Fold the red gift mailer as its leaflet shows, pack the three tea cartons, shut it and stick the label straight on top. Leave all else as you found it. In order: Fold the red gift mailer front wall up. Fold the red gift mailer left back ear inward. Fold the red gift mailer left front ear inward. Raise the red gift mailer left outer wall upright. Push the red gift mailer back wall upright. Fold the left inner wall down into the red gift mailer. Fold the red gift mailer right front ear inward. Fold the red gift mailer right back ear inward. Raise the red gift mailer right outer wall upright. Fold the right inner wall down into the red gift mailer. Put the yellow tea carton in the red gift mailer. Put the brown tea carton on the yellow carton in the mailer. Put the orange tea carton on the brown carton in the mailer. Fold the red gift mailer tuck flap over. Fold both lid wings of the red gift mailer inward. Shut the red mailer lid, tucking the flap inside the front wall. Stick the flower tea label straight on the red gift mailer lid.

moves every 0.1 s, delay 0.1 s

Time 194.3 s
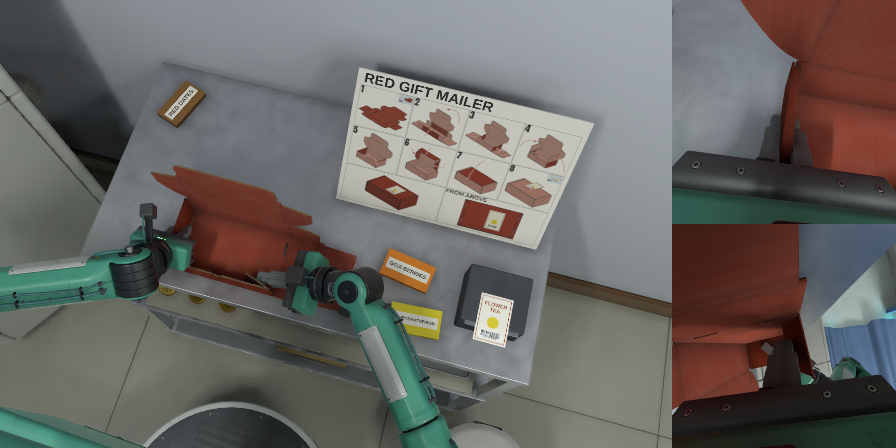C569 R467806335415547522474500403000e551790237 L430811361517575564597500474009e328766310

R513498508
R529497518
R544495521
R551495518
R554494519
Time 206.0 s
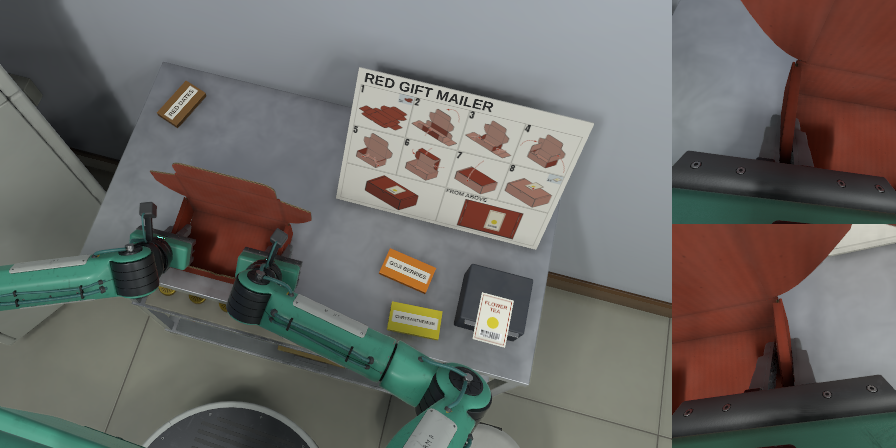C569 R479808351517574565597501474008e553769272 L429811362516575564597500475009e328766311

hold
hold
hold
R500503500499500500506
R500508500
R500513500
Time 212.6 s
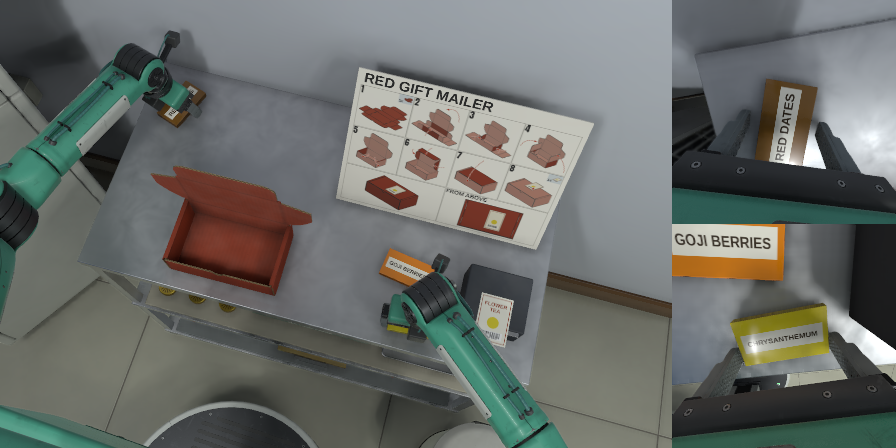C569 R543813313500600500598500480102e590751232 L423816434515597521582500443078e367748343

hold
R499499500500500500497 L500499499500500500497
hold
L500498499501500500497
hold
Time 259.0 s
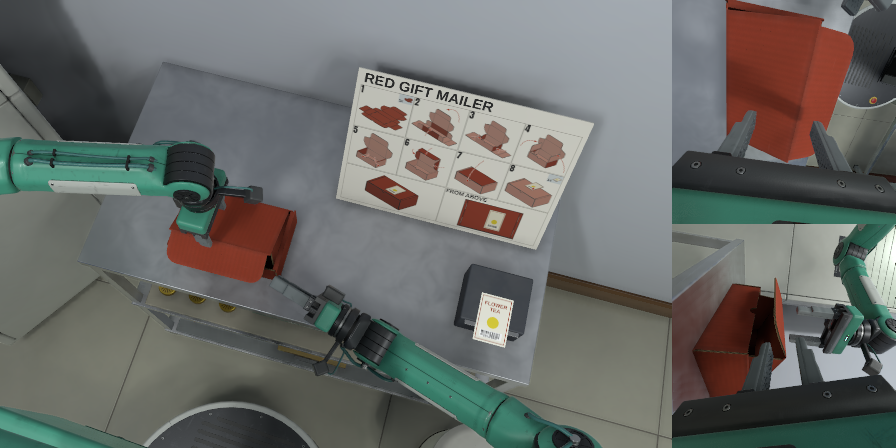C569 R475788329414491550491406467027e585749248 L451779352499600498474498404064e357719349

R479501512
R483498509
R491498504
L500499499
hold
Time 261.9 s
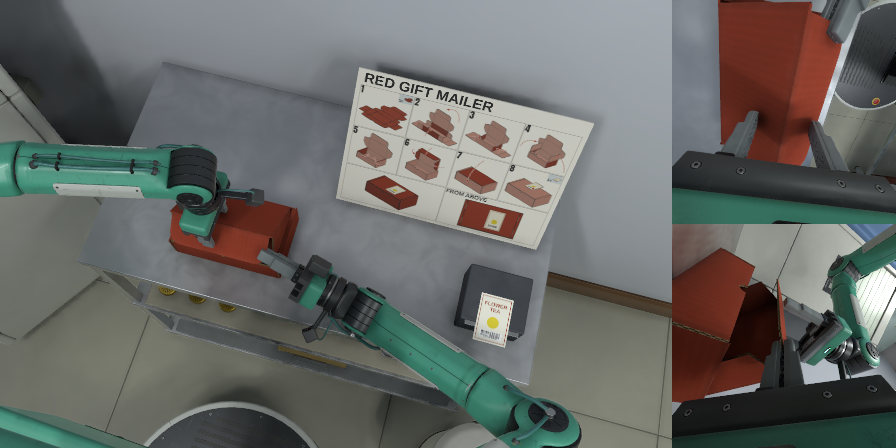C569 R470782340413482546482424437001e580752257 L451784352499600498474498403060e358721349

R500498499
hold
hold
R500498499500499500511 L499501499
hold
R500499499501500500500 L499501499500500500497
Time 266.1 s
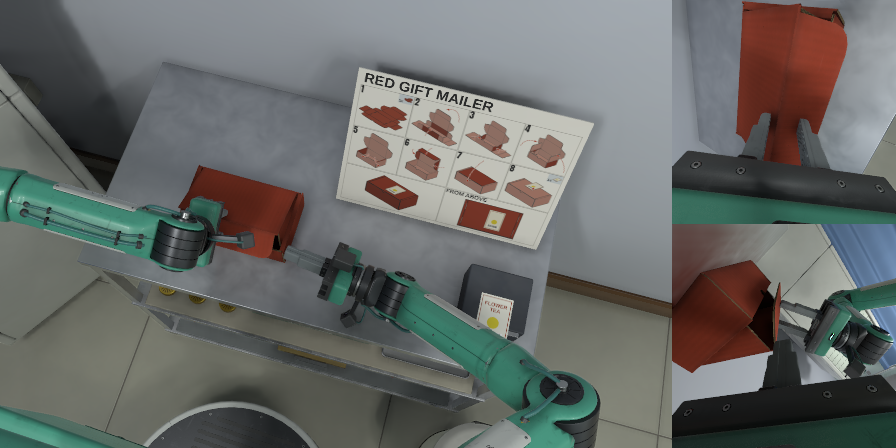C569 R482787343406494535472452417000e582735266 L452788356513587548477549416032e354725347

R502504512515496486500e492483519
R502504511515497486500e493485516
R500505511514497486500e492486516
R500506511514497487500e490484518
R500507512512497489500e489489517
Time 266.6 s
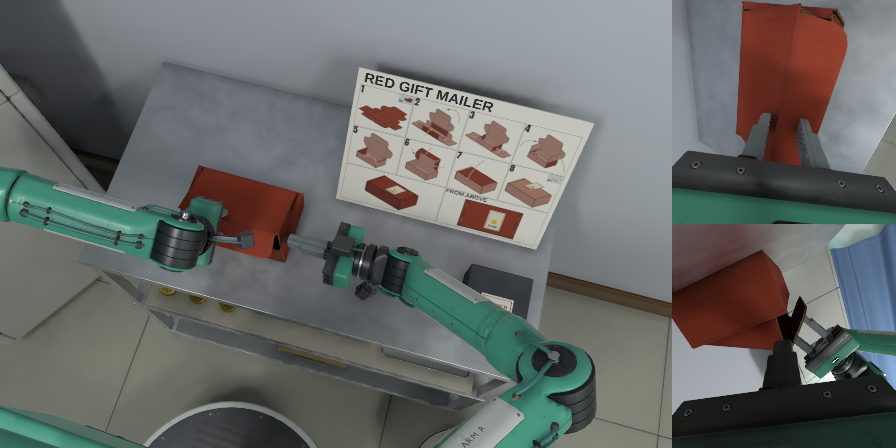C569 R483789349405509529469483406000e579726274 L452788356513587548477549416032e354725347

R500507512509497492500
R499505507
hold
R500500499
R500499499
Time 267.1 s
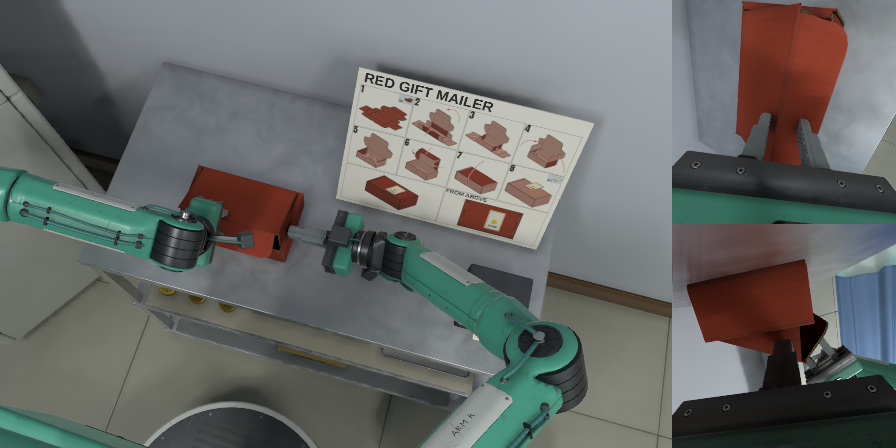C569 R483792354405517527472499404000e576723280 L452788356513587548477549416032e354725347

hold
R499499499500500499500
R497500500
R492502501
R490505502
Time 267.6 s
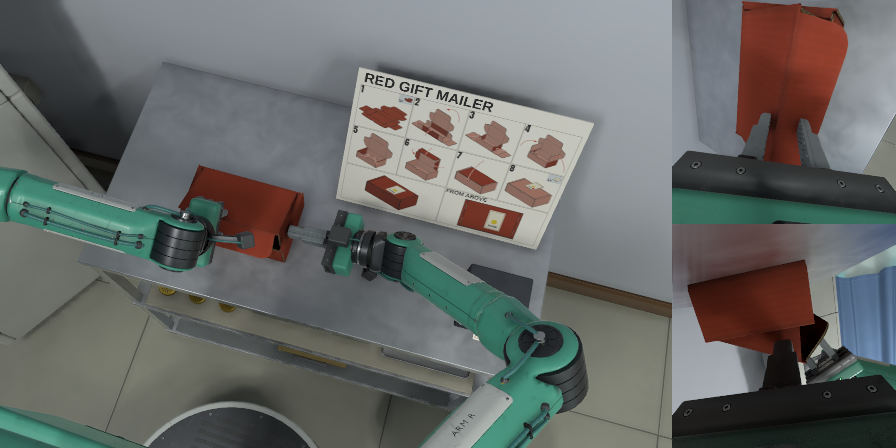C569 R482793354405518527472500404000e575723280 L452788356513587548477549416032e354725347

R494508501
R498508500
hold
L500499500500500500504
L500498502
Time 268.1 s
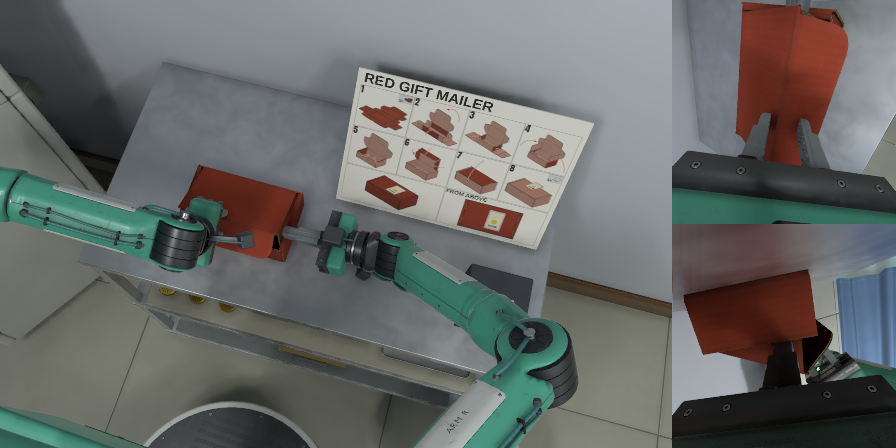C569 R480795355405517527472500404000e573726281 L452788356513587548477549416032e354725347

L501497503
L501496505
L502495505
L501495505
L501496504
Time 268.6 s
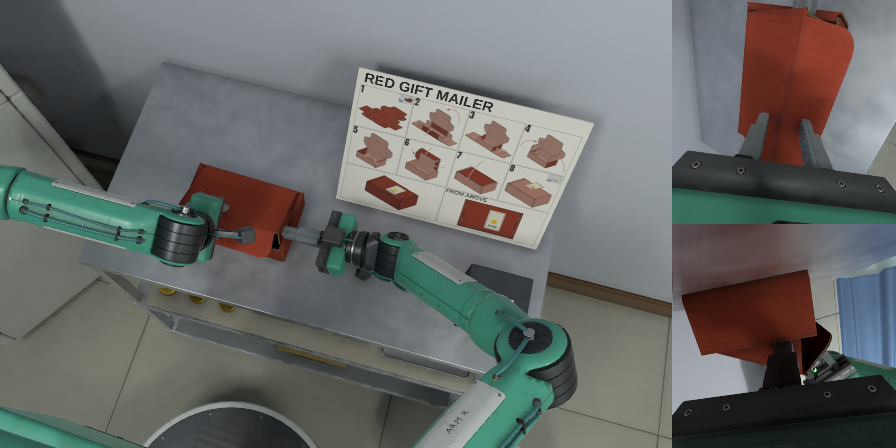C569 R480795355405517527472500404000e573726281 L453786358513587547477549416036e354724347

hold
hold
hold
hold
R505494494499501500500
R509486489497503501500
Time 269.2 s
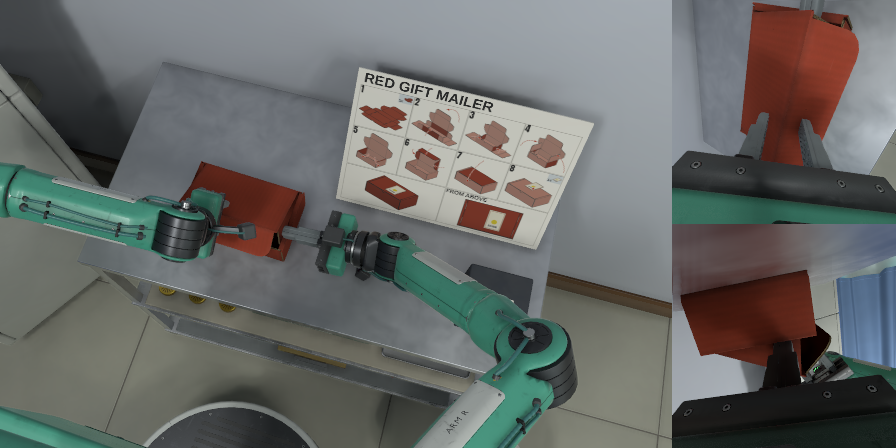C569 R480795355405517527472500404000e574725281 L453785359513587547477549416036e354723348

R510484488492509506500
R507488489486514510500
R507493489482517512500
R507492490481518513500
R506493489481519513500
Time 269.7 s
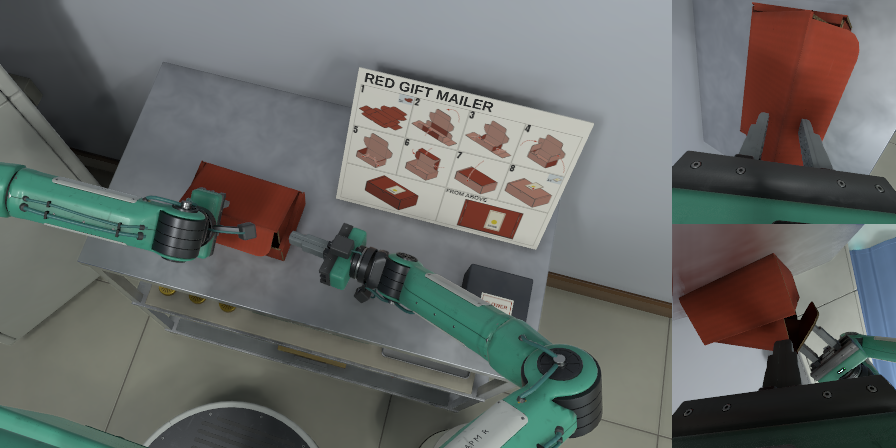C569 R484790350410512541457479412000e582726271 L453785359513587547477549416036e354723348

R505493489481519513500
R504493489482518513500
R502493489483518513500
R500494491486514510500
R499496492490510507500
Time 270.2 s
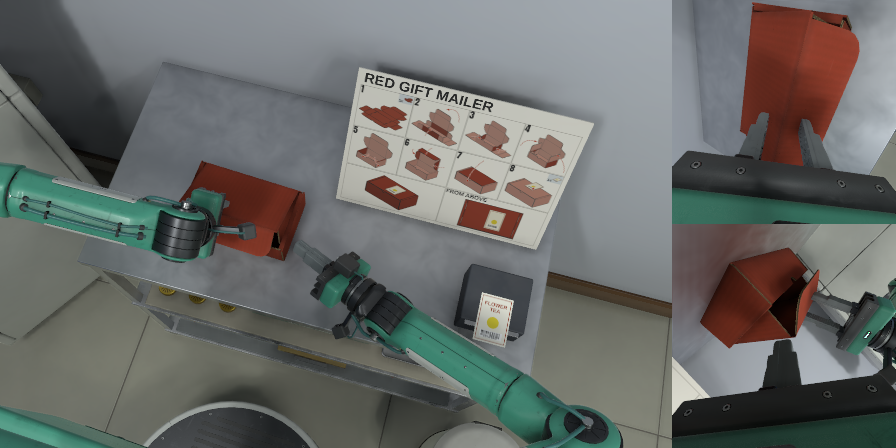C569 R486786344427511568442439447000e589744246 L453785359513587547477549416036e354723348

R498496496493508505500e495526478
R497496495493507505500e496515487
R496494495492508506514e501496503
R494494494489511508500e504478520
R492495493485515510517e503474527
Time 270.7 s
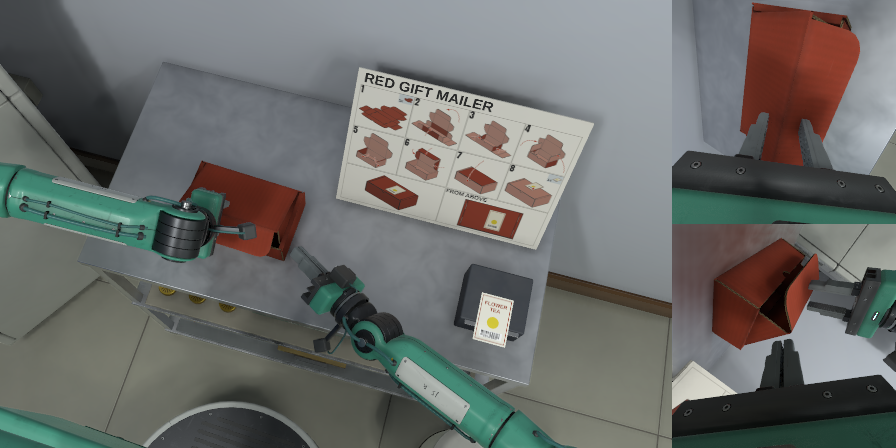C569 R485784342436514576443426466014e588746243 L453785359513587547477549416036e354723347

R491496493483517512500e499481526
R490497492481518513515
R490496492481518513500
R489495492481519512515
R488496492481519512500
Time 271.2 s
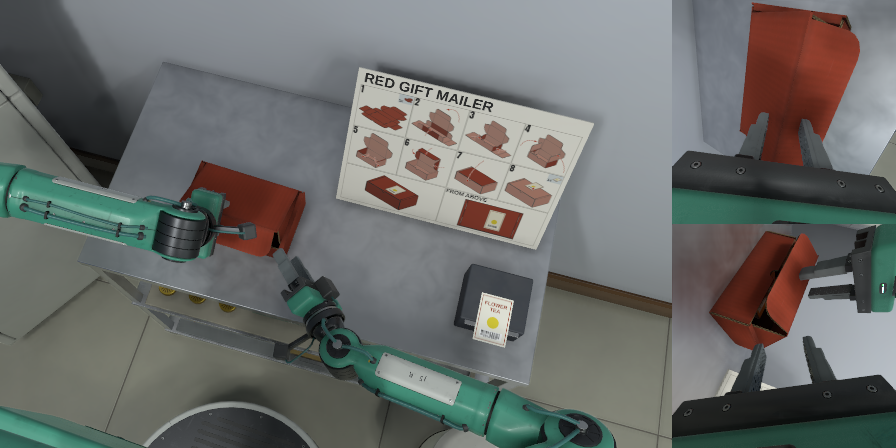C569 R481782338457528586457410508054e586741255 L453785359513587547477549416036e354723348

R488496493481518513516
R488497496481518513500
R487499499481518513509e479508527
R487501503482519512500e477508529
R489502506482519512500
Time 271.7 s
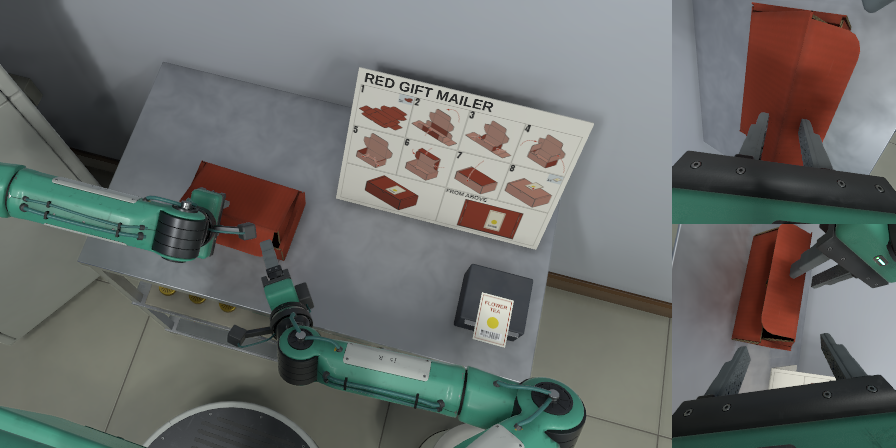C569 R475781336476550583488414549084e576746268 L453785359513587547477549416036e354723348

R491503508481518513500
R492504509482518513500
R491506511487514509500
R489508514492508505500
R492505511
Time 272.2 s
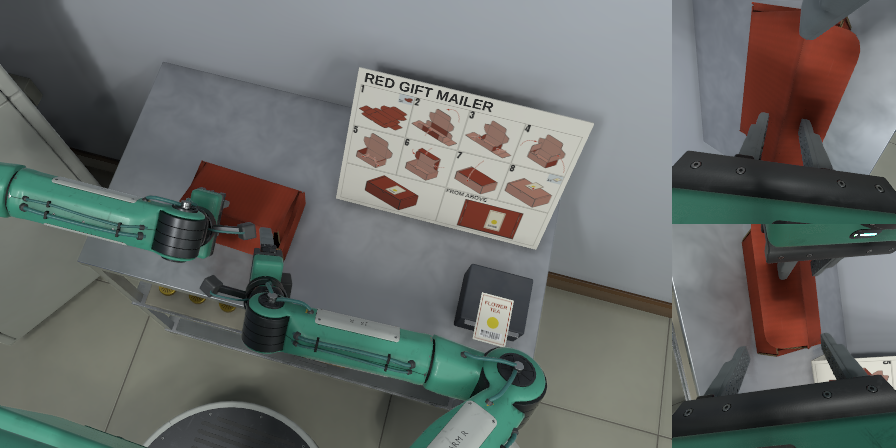C569 R470783342487569571521432570084e565750277 L453785359513587547477549416036e354723348

R497502504499501501500
hold
R501499499
hold
hold
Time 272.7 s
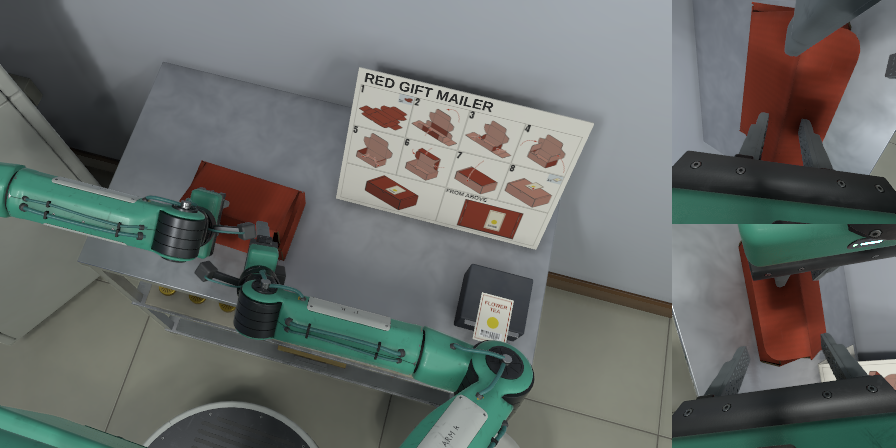C569 R468785344487571570524434571084e564751278 L453785359513587547477549416036e354723347

R499503506497501501500
R498508512494501502497
R497511515495501502500
R497511512
R498507506
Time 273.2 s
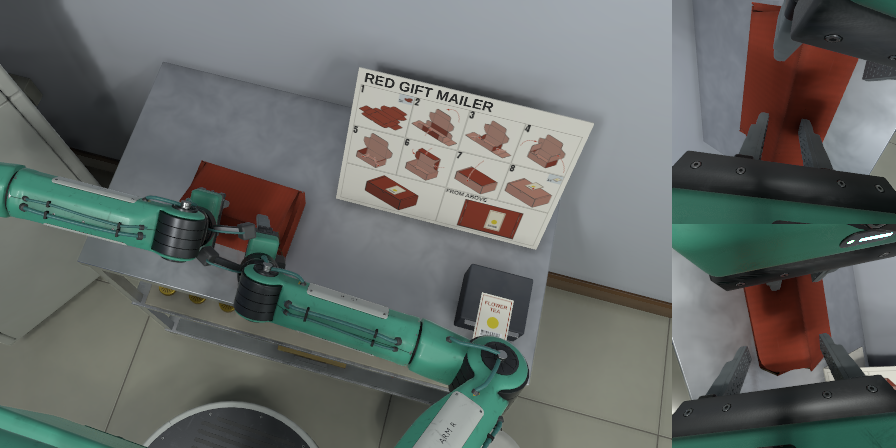C569 R467788349486574565526439575081e562751280 L453785359513587547477549416036e354723347

hold
hold
R500499499500500500497
hold
R500499499500500500497
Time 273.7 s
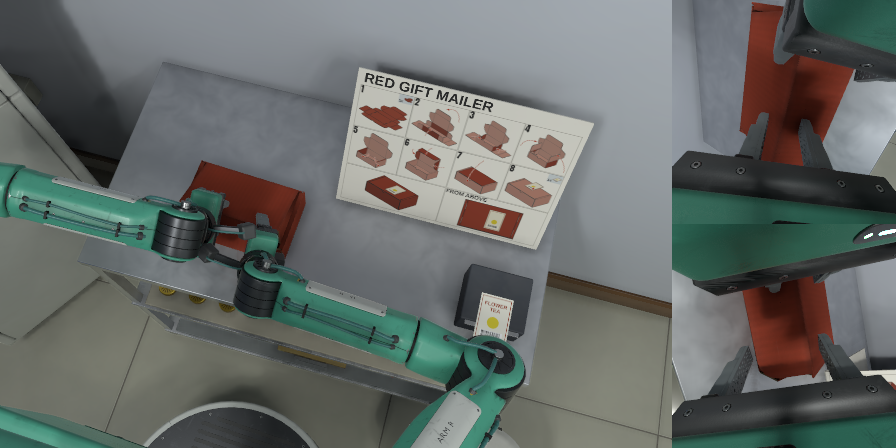C569 R467790350486574565526439575078e561752280 L453785359513587547477549416036e354723347

hold
R500499499500500500497
hold
R500499499500500500497
hold
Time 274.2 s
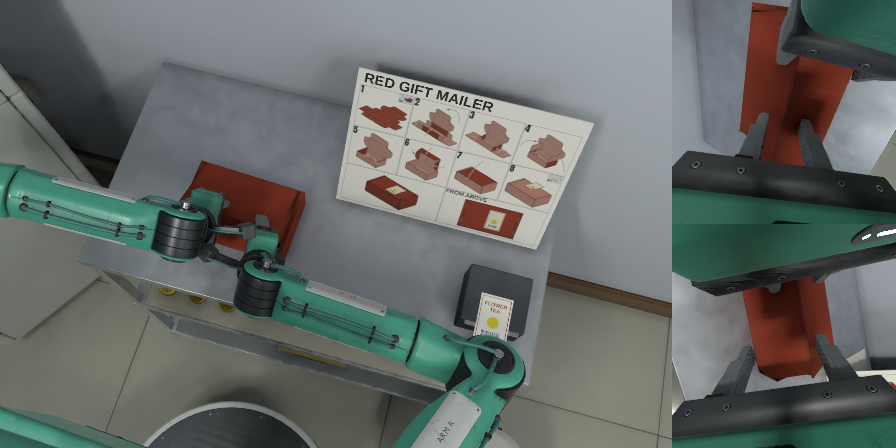C569 R467790350486575565526439575069e561752280 L453785359513587547477549416036e354723347

R500499499500500500497
hold
R500499499500500500497
hold
R500499499500500500497
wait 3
L500496499493501502510
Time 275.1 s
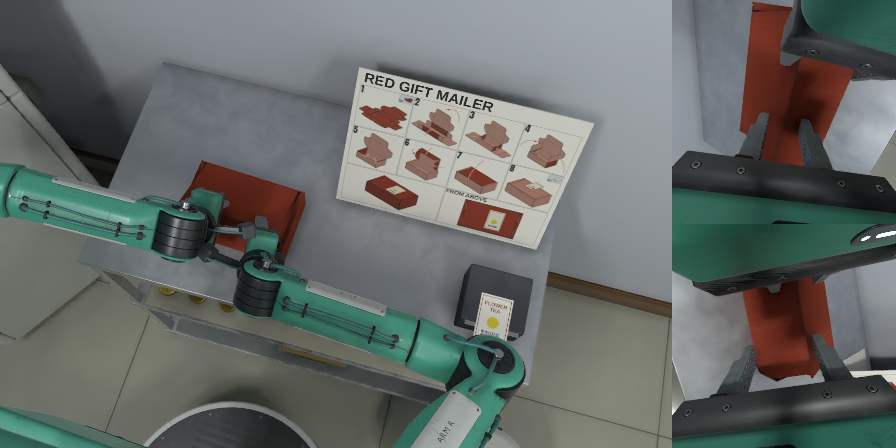C569 R467789350486575565526439575065e561752280 L453785359513587547477549416036e354723347

L499493499487501504520
R500497500 L499491502484501505500
R501495501499500501500 L499492504483502505509
R501492502497500501497 L499494507483502505500e505491503
R501491502495500501500 L498496508483502505505e507494503
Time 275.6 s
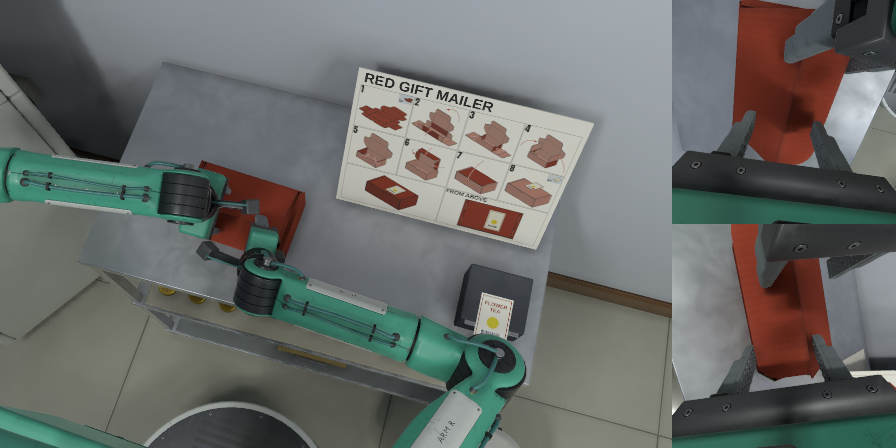C569 R467788351486576564526441576065e562750281 L452783361506598521472522407065e356719349

R502489504495500502500 L499497508484502505500e509497503
R502489504495500502497 L499498508484502505500e513498504
R502488505496500502500e501487507 L499498508484502505500
R502488505496500502497e501488506 L498498508484501505500
R502489505496500501500 L499499504490501503500
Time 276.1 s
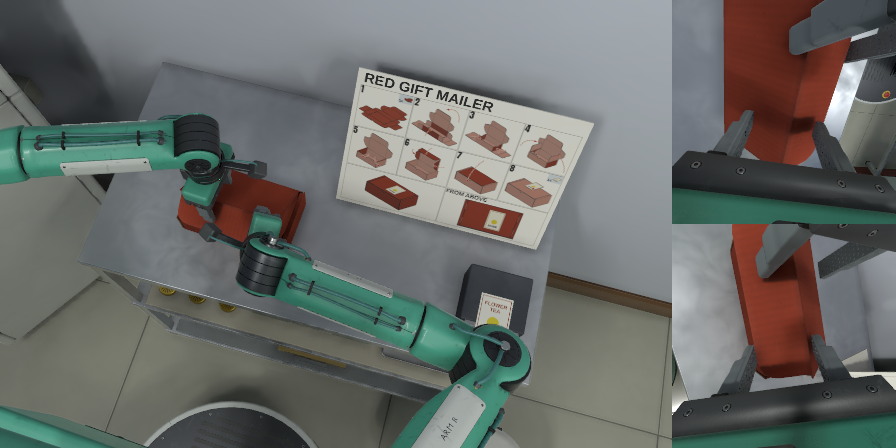C569 R468783353484580558527447580063e562746283 L452782366498600494468494405070e360717350

R501492503497500501497 L499502500
R500495501 L500502498
R500497500500500500497
hold
hold
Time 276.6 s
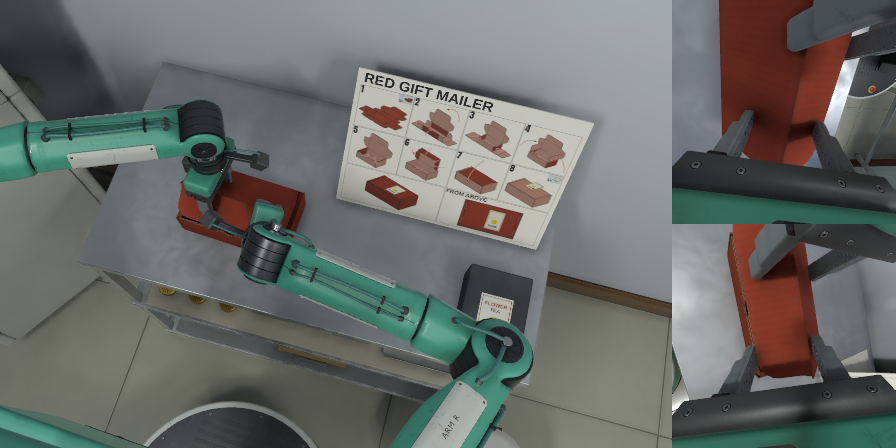C569 R469780355483582555528450582062e562743285 L452782366496599488468488406070e362718350

R500499499
hold
R500500499502501500500 L500500499501500499496
R500500499507500498500 L500500500504500498500
R501502500512500496500 L500501500506500498495
R501503501515500495497 L500502501508500498500
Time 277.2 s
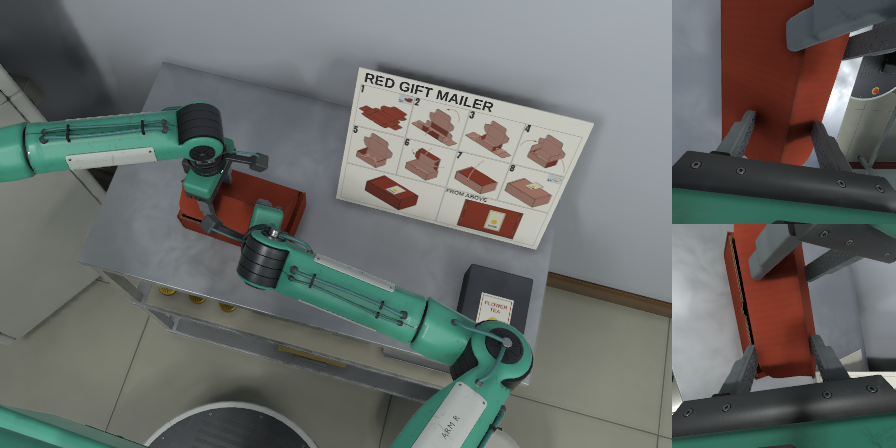C569 R469781355486576563527442577061e562745284 L452783367498600493467492406063e361718350

R501503501517500494497 L501502501509499497496
R501502502518500493497 L501502501510499497500
R501502502518499493497 L501502501510500497496
R501501503518499494500 L500501501509500497500
R502501503518500494497 L501501502509500497495
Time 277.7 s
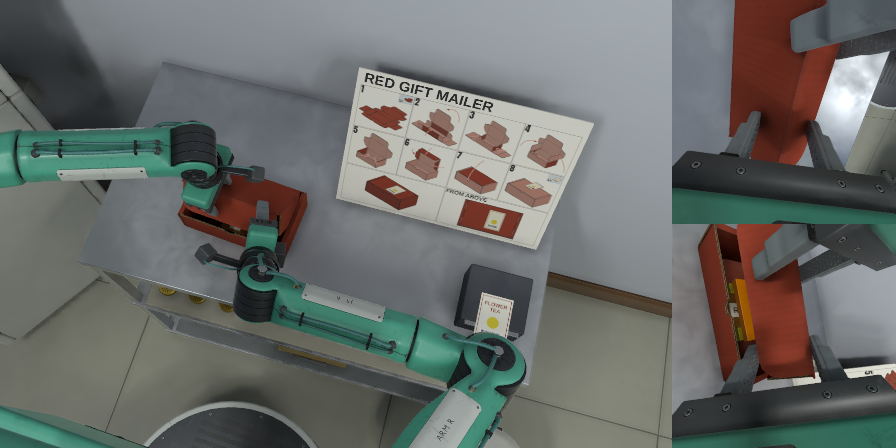C569 R469783357492554584519418555059e562752280 L452784368503600509468510406055e358718349

R502501504519500493500e497511495 L501501502509500497500
R502501504519500493500 L501501501509500497495
R502500504518500493500 L501500502509500497500
R502499503518500493500 L501500502509500497493
R502498504518500493500 L501500502509500497495
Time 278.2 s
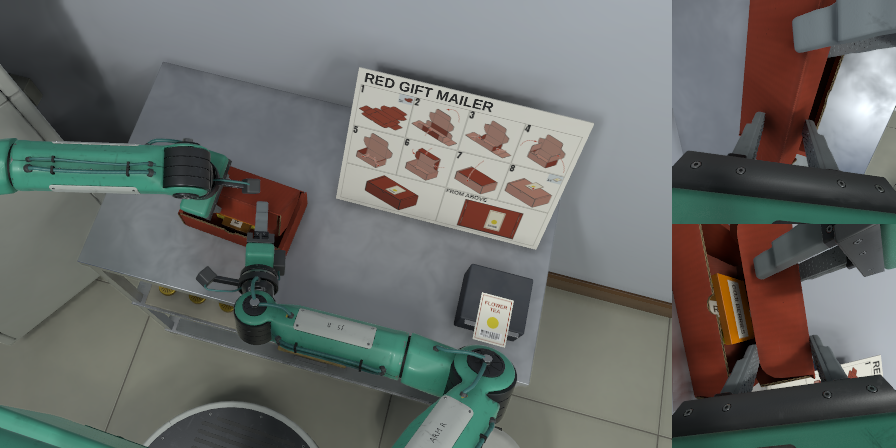C569 R470783360497525597509404525059e560758277 L453785369508596525469527409039e355719348

R501499503518500494500 L500501501509500497495
R501498503516500494500e495506499 L501500501508500497495
R500499501513500495500 L501499501506500497497
R501498501510500496497 L501499501505500498500
R501499500506500498500
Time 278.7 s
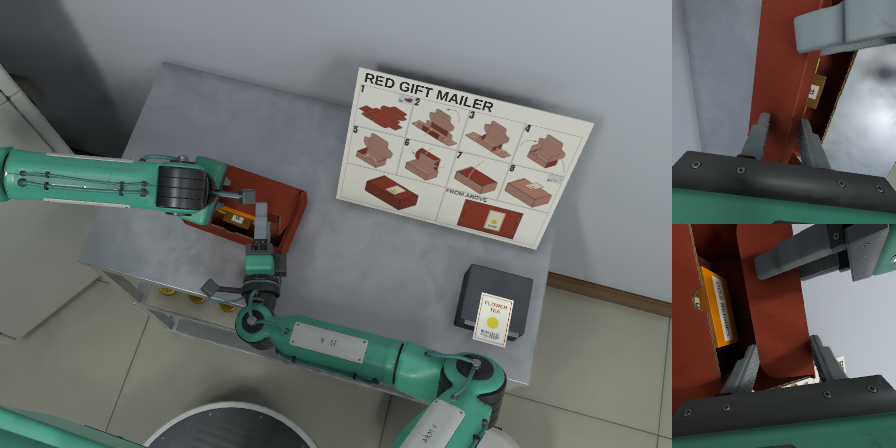C569 R471783361498499600500400499059e557762275 L453785370513592537470539413032e353720347

hold
hold
hold
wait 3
R502498499 L500499498
hold
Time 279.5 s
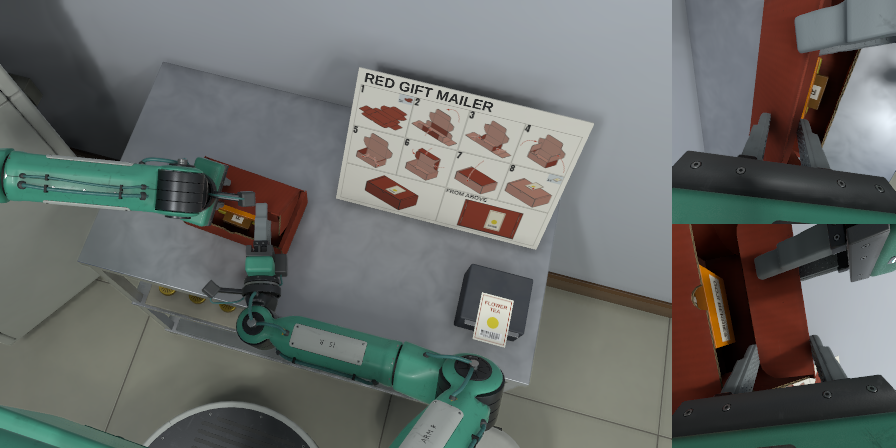C569 R471783361498498600499400498059e557762275 L453785371513592538470540413032e352720347

L500499498
hold
R500499500
R500499500501501500490 L500499499501500500497
R500499499501501500490 L501499499503500499500
R500499499501500500513 L501499499504500499500
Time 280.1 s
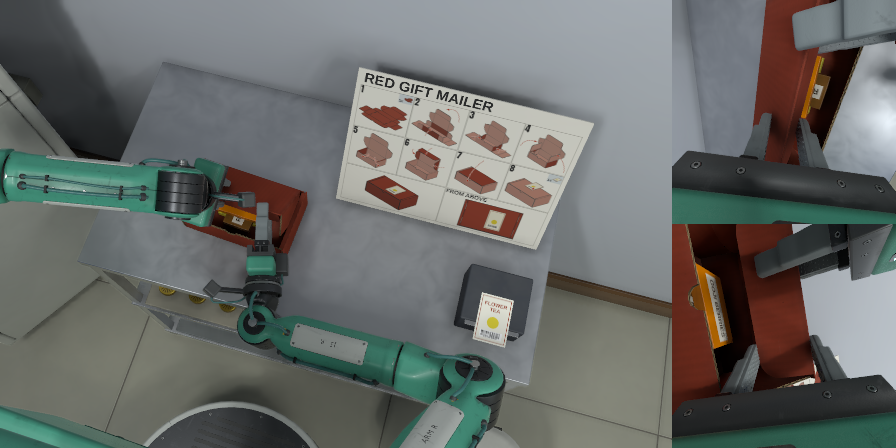C569 R471783361498497600499400497058e557762275 L453785370513591540471542414030e352721347

L501499500503500499500
hold
hold
R500499496
R500500484
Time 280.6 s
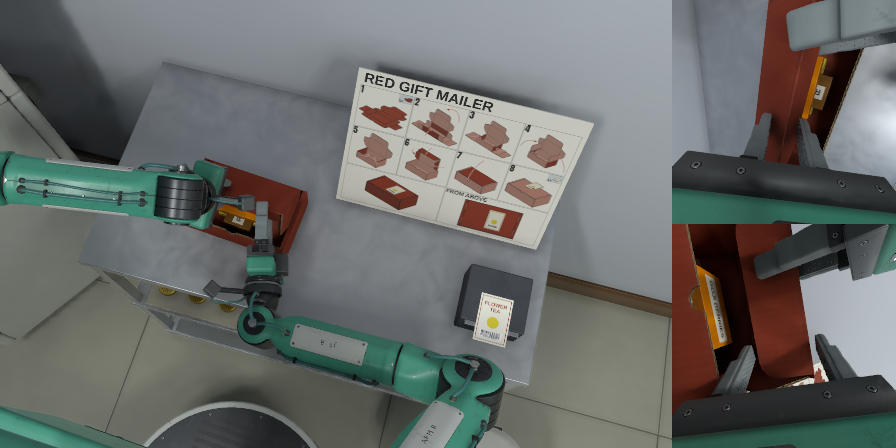C569 R471783361498497600499400497071e557763275 L453785371514590542471544415030e352721347

R501500471e507503490 L500500499501500500500
R501500464e508504488 L500501498503500499500
R500500465e507505488 L499504496506500498500
R500500478 L498507495510500497500e497506498
L498509494512500496500
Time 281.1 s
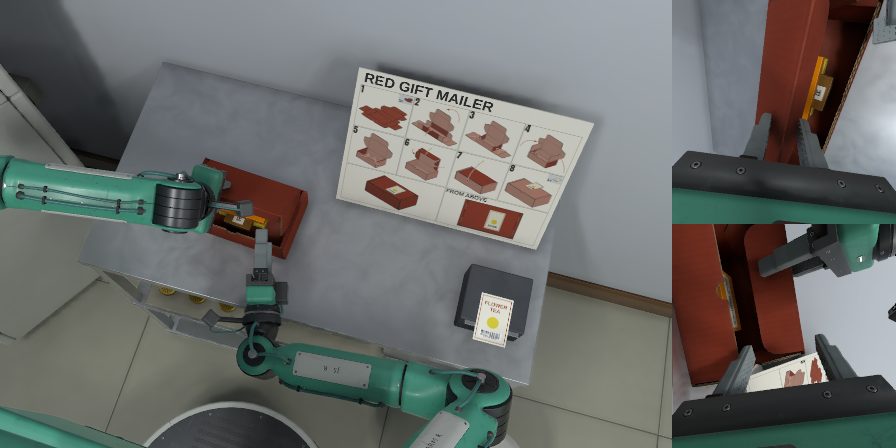C569 R471783346498497600499400497071e561765269 L453787370517585549472552419030e351723347

R500499499 L498510494513500496500
L498511493512500496505
L498512493510500496500
L498511493507500497500
L499507495504500499500
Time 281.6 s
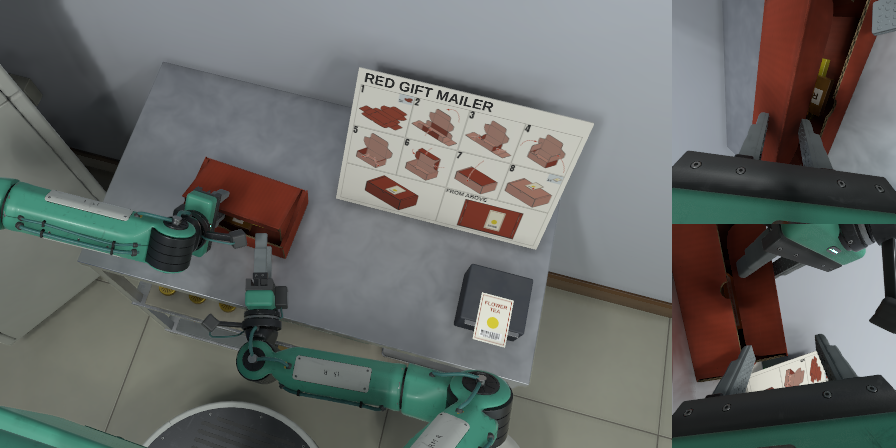C569 R471783346498497600499400497071e561765269 L452793367522573565477569431036e349730344

hold
hold
hold
hold
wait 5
R510499488 L500499498493500502503
